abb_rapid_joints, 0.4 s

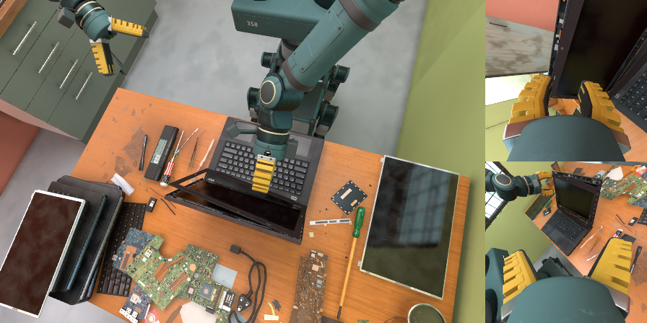R joints 23 17 -8 110 48 60 75, 508 -294 1132, 36 74 -56, 75 -59 -30, 87. L joints 0 46 13 109 42 -41 42, 673 86 1017, 80 3 -59, -59 -10 -80, 41. Torso joints 165. Camera 793 172 1590, -25 -24 -94, -34 93 -15
T_ROB_R: MoveAbsJ [23.0,17.3,-7.9,109.7,48.3,60.3,74.6], vmax, fine, tool0;
T_ROB_R: g_MoveTo 87.0;
T_ROB_L: MoveAbsJ [-0.1,46.4,13.0,109.2,42.2,-40.6,41.7], vmax, fine, tool0;
T_ROB_L: g_MoveTo 40.9;
Set_torso [164.9];

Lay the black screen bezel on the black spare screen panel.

T_ROB_R: MoveAbsJ [23.0,17.2,-7.9,109.7,48.3,60.3,74.6], vmax, fine, tool0;
T_ROB_L: MoveAbsJ [-4.4,51.9,14.2,106.0,33.8,-46.8,42.5], vmax, fine, tool0;
T_ROB_L: g_MoveTo 39.4;
